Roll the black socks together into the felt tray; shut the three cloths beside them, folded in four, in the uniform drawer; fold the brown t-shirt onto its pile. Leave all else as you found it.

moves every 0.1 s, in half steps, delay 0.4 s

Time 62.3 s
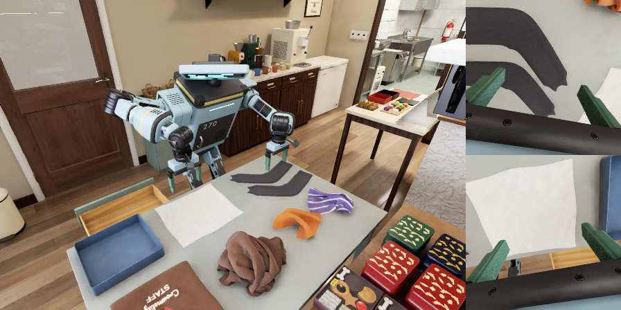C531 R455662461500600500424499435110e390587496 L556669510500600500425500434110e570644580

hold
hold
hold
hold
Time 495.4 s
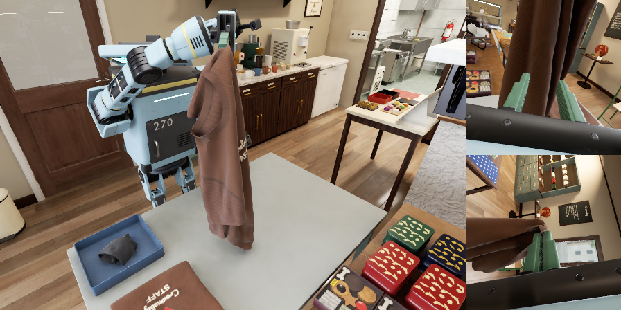C531 R494524423493517402499401483002e428546473 L486619449524502403403500476041e513659555

Le541434489
Le535432487
L491498491502496500497e514446471
L476496472502486500500e474480440
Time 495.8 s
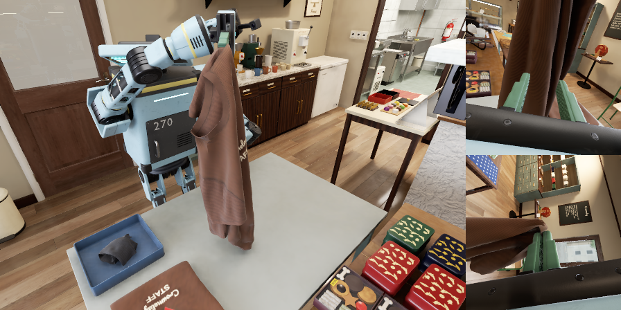C531 R494524423493517402498401483002e428546473 L487619449524502403403500476041e527642552

L463492459500480500500e444502420
L459492455500476500500e432504419
L461490457500476500500e428500422
L461486461500476500500e423496428
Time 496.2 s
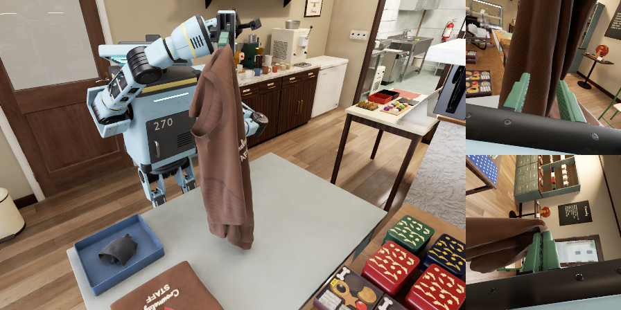C531 R494524424493517402499401483002e428546473 L485619448527503404404500473038e529632545

L463488461500474500500e421492434
L463486461500474500500e420486440
L465488463500476500500e424484448
L468490468500480500500
